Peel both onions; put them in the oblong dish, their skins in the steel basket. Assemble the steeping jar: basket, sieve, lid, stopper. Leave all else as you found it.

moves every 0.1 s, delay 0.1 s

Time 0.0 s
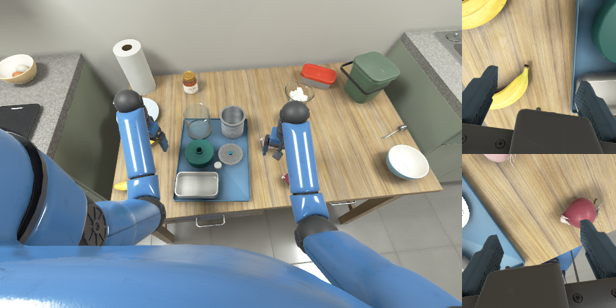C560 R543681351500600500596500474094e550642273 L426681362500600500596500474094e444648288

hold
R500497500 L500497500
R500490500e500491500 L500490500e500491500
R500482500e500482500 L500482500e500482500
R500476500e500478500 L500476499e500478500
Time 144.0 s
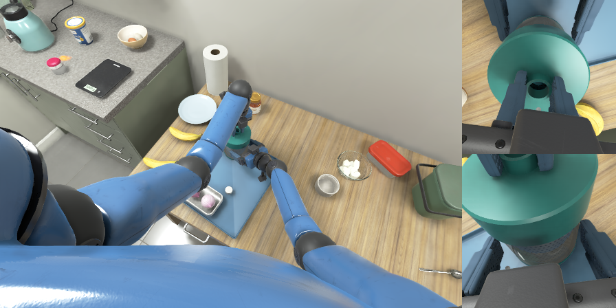C560 R510710379450550571582500557094e549646267 L506691385498600504407500463031e473634312

L504521495495530499500
L504521494496527499500
L504521494497522499500
L504521494497515500500
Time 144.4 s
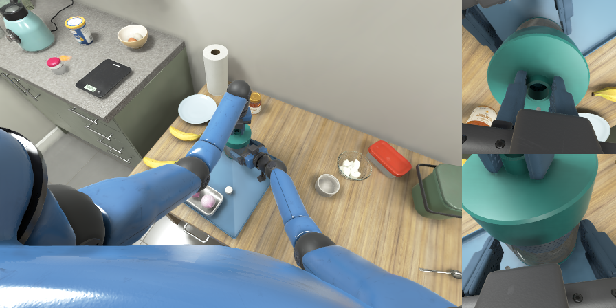C560 R510710379451549572583500556094e549646266 L506692385500600503400500496031e473634312

hold
L504521493
hold
L504520494
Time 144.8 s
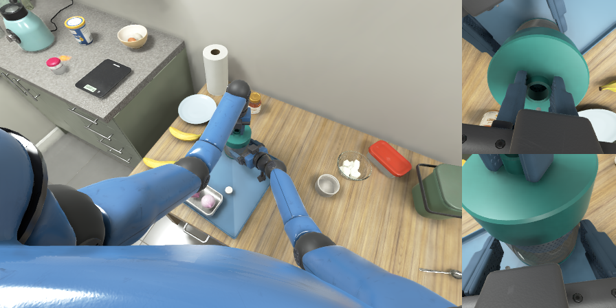C560 R510710379451550572583500556094e549646266 L505692385500600503400500503030e473634312

R496499501 L503515495
R501499495 L502509497497504500522
R507499488 L500504498
R514498482 L498499500
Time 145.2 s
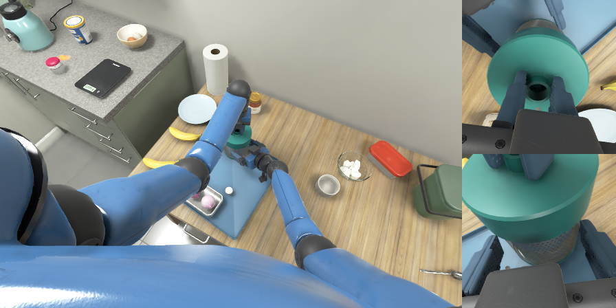C560 R512709375449550571581500558094e551648261 L506691383500600501400500505033e473634310

R524491481 L498498500
R531484483 L500497500
R538479487 L501491500
R542476489 L500485498500499500500
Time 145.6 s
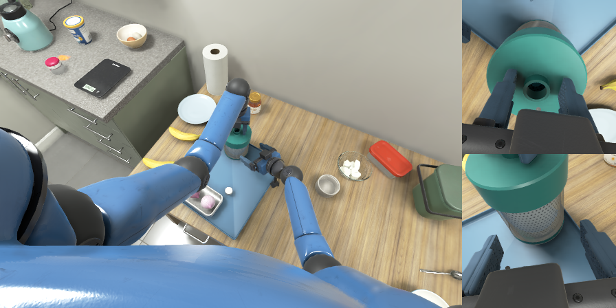C560 R525703368449550570581500559094e554651250 L505689384500600500400500506052e473634311

R544474490 L499485492500493500500
R544473491 L497490485500487500500
R544473491 L496495480500483500500
R543474490 L497499479499482500500
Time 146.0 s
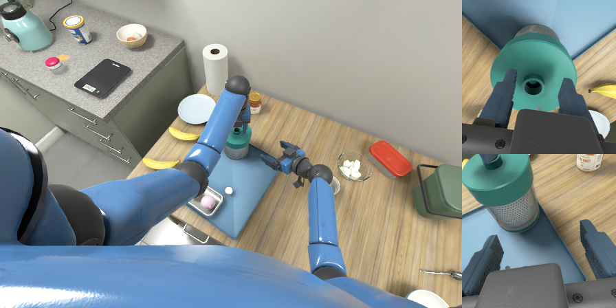C560 R544691363448550570581500559094e557652245 L504685378500600501401500489052e471637305

R540475491 L497500479499482500500
R536478493 L497501479500482500500
R527484495 L497501480500482500500
R517490497 L496501480500482500500
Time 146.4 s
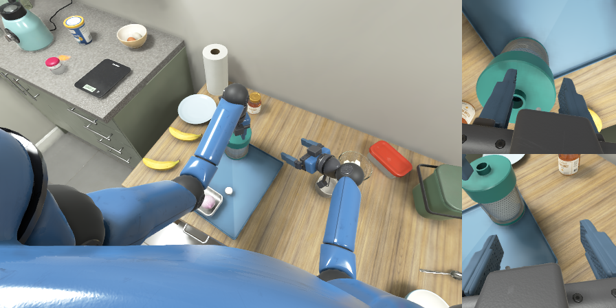C560 R560682359448550570581500559094e559652244 L503685369500600500408500462052e469642298

R508495498 L497502481500482500500
L497504481499482500500
R500500500 L497505481499482500500
L497506482500482500500
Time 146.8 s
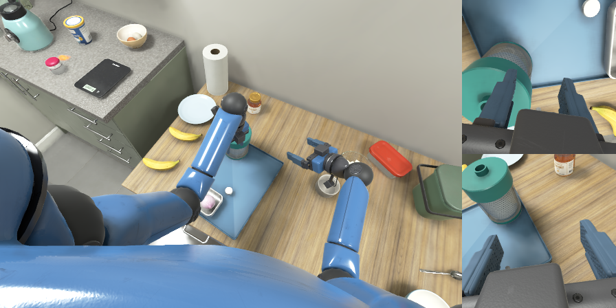C560 R562681359448549570581500559094e560651245 L501686360500600500422500438052e466646291

L497507483500482500500
L497509483500482500500
L498510483500482500500
L498510484500482500500
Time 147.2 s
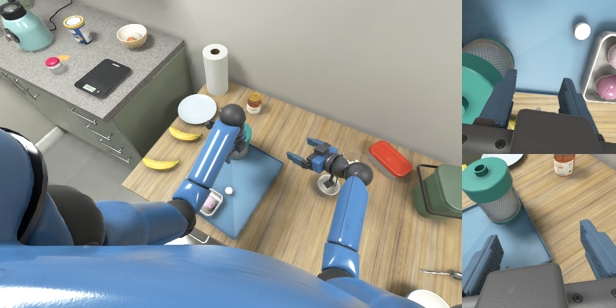C560 R562681359448549570581500559094e560651245 L500690353500600500442500419052e463648284

L497512485500482500500
L497514486500482500500
L498514486500483500500
L498515486500483500500
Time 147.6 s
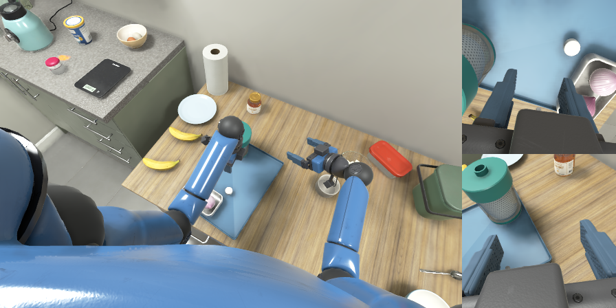C560 R562681359448549570581500559094e560651245 L499695347500600500466500406052e460650278

L498516487500482500500
L498516487500482500500
L498515486500482500500
L498515486500482500500
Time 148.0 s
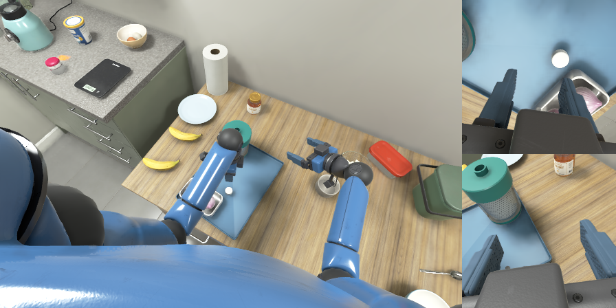C560 R562681359448549570581500559094e560651245 L498702341500600500493500400052e458651272

L498516487500482500500
L498516487500482500500
L497516487500482500500
L498516488500484499500
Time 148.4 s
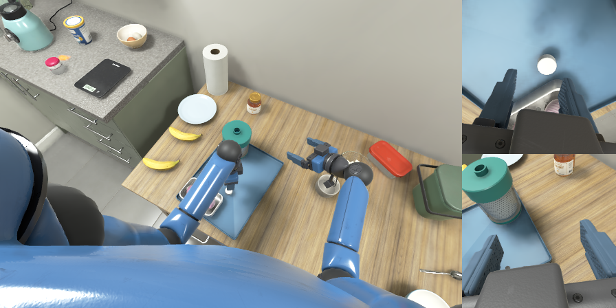C560 R562681359448549570581500559094e560651245 L497710335499600500521501402052e455652267

L499517491500490499500
L499515496500495500500
L500509499
L500503500
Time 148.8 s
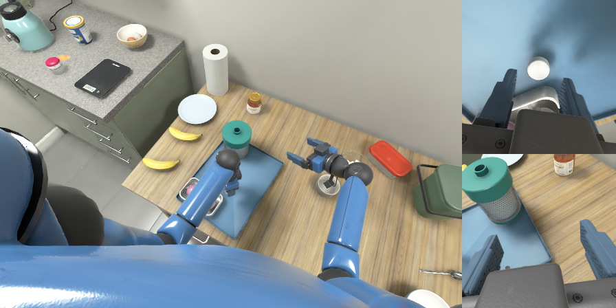C560 R562681359449549570581500559094e560651245 L497716333500600500531500405052e454652265

hold
hold
L500504500
L500510500
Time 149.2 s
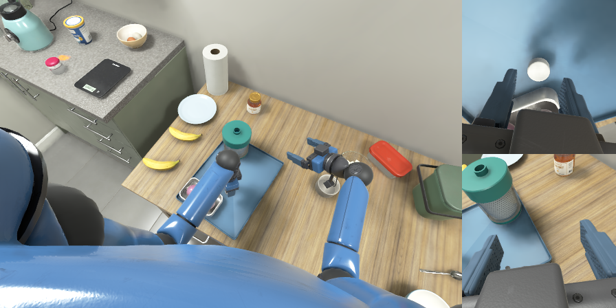C560 R562681359448549570581500559094e560651245 L497717333500600500531500405052e454652265

L500514500
L500516501
L500514500
L500510500
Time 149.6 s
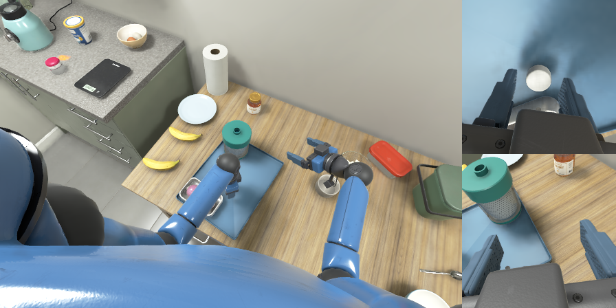C560 R562681359449550570581500559094e560651245 L497723333500600500531500405052e454652266

L500505500
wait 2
L500500500500500500460
L500500500500500500460
L500500500500500500460
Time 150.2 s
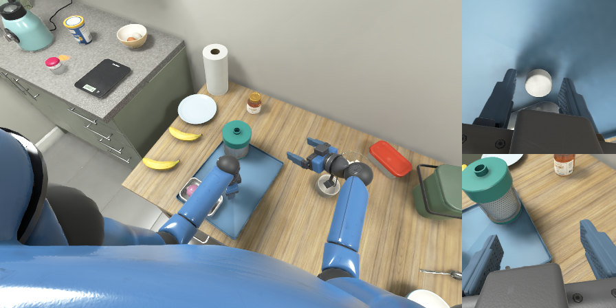C560 R562681359448549570581500559094e560651245 L497725333500600500531500405052e454652266

hold
L500499500500500500460
L500499500500500500468
hold
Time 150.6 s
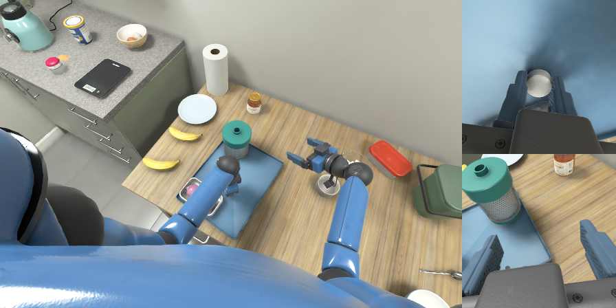C560 R562681359448549570581500559094e560651245 L497724333500600500531500405029e454652266

hold
L500496500
L500489500
L501480504
L502472511500499500500
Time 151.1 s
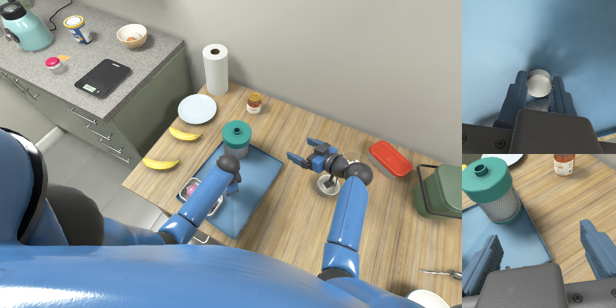C560 R562681359448549570581500559094e560651245 L497721333500600500531500405028e454652266

L503465518500497500500
L503461522500497500500
L504459525499497500500
L504458525499497500500
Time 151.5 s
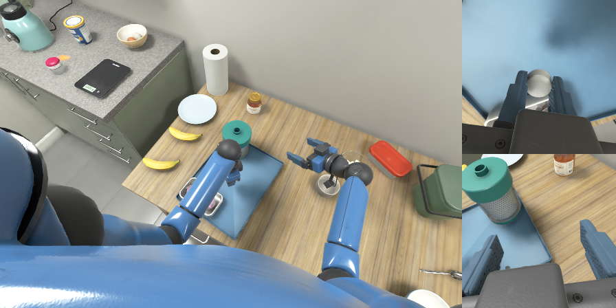C560 R562681359448549570581500559094e560651245 L498705341500600500534500406029e458651274

L504459526500497500500
L505461528500497500500
L505466533500497501500
L506473538500497501500
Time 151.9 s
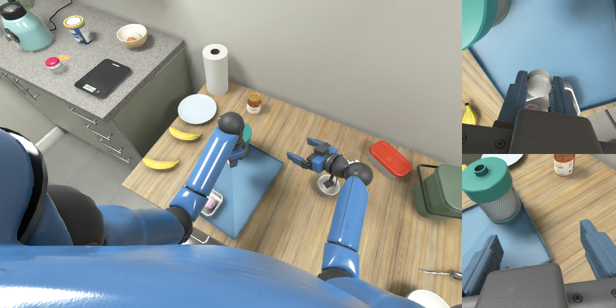C560 R562681359449549570581500559094e560651245 L500688354500600500539500408028e465647287

L507481543500497500500
L508490546500497500500
L507496545501497500500
L506499540501497500500
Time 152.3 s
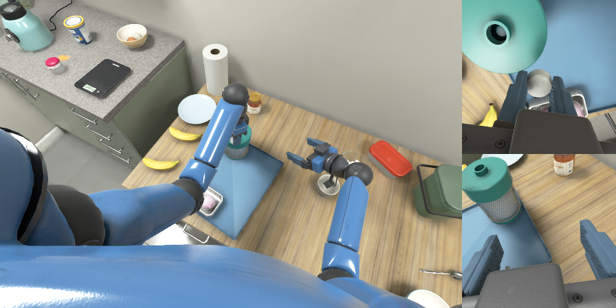C560 R562681359449550570581500559094e560651245 L503681373499600499543499410028e471638304

L505501531
L503504519
L501504508
L500502502
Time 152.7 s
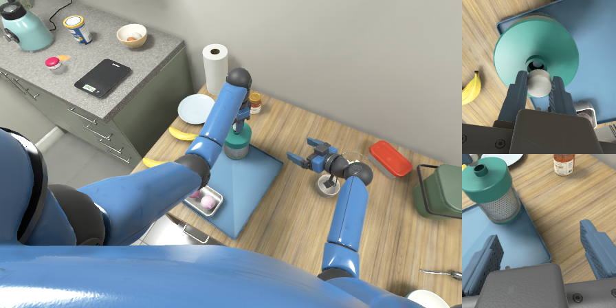C560 R562681359449550570581500559094e560651244 L505682384499600500545500411028e473632312

L500500500500499500500
hold
hold
L501504500
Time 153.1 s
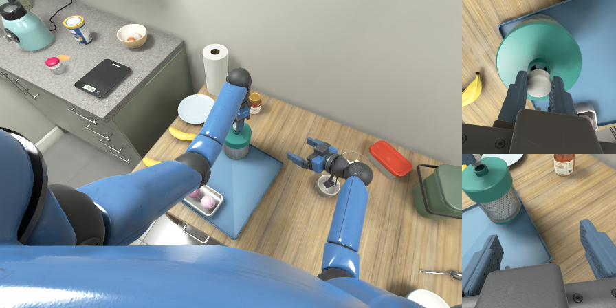C560 R562681359449549570581500559094e560651245 L505682385500600500546500411028e473632312

L501508500
L500509500
L500509499
L500510499
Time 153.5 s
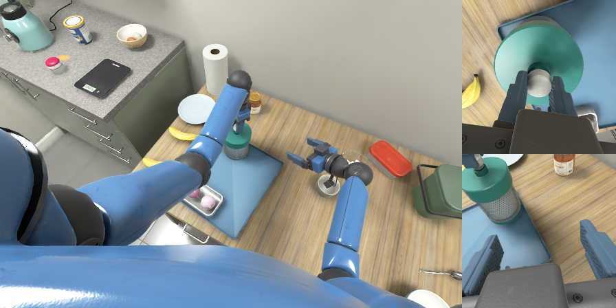C560 R562681359448549570581500559094e560651245 L505685385499600500545500411029e473632312

L500510500
L500510500
L500512499
L500513499
